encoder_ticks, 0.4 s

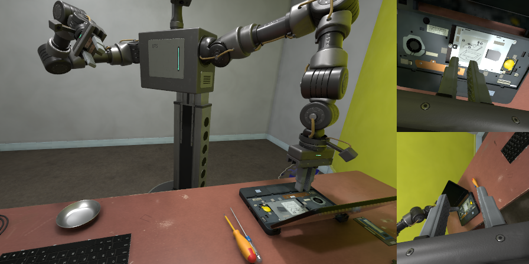R joints 77 20 -49 121 -70 -19 -11, 499 53 416, 33 82 -46, 30 -56 -77, 40. L joints -27 111 -30 105 -28 4 -27, 286 645 89, 3 2 -100, 71 -71 1, 14. Torso joints 688. Camera 835 606 389, -82 -48 -32, -52 85 5
2921,2278,1490,3422,1254,1832,1924,40,1745,3315,1703,3243,1726,2094,1738,14,688

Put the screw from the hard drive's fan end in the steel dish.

2920,2279,1490,3425,1254,1830,1925,41,1623,3245,1804,3140,1716,2122,1673,14,689
